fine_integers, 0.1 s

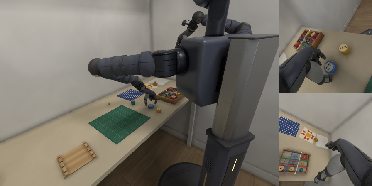R 477 -149 402, 0 0 -100, 98 19 0, 96, tips 15 -12 123, 21 106 124, 4 106 125, -13 107 122, -28 104 102. L 398 151 36, 0 1 -100, 2 100 1, 36, tips 15 -12 124, 15 -82 126, 6 -44 74, -10 -40 66, -22 -40 59. Base. Camera -426 489 542, 87 -27 -42, -32 -95 -6
47748,-14897,40159,19975,24215,-31,9600,1496,-1206,12306,2111,10566,12424,396,10633,12532,-1254,10669,12162,-2815,10436,10223,39763,15139,3621,250,31410,105,3634,1484,-1169,12448,1524,-8221,12561,625,-4385,7438,-975,-4005,6614,-2175,-3954,5914,0,0,0

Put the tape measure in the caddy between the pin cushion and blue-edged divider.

47782,-14934,40135,19979,24218,-30,9600,1492,-1200,12307,2112,10562,12425,393,10631,12533,-1256,10666,12164,-2816,10434,10224,39884,15074,2563,236,31363,-11,3708,1495,-1073,12448,1527,-8286,12560,626,-4387,7449,-980,-4007,6628,-2160,-3954,5918,-6,0,-1
